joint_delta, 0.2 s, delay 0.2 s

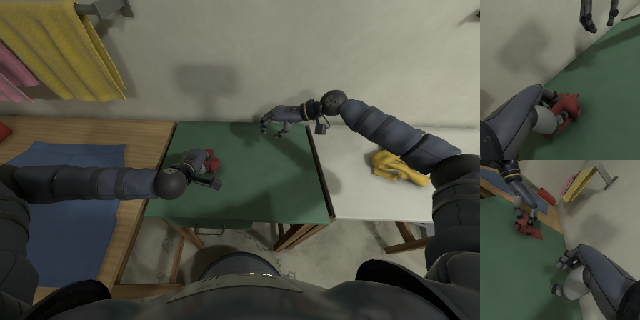R joints 62 52 -67 92 110 -47 -47, 568 -145 892, 11 29 -95, 33 89 31, 31, tips 15 24 124, 21 70 125, 4 70 125, -12 70 122, -28 72 110. L joints 70 46 -102 131 7 -75 91, 468 102 834, 27 -6 -96, -94 18 -28, 5, tips 22 -44 121, 24 -65 126, 4 -63 126, -13 -58 122, -28 -58 109. Torso joints 641. Base. Head -3 54. Camera 123 -5 1343, 59 -4 -81, -6 -100 0

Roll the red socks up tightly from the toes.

R499500500499501500499501t500500500i500500500m500500500r500500500l500500500 L616451551390860506385495t500468480i495529488m500515494r500502500l500501500 B500500500 E501499
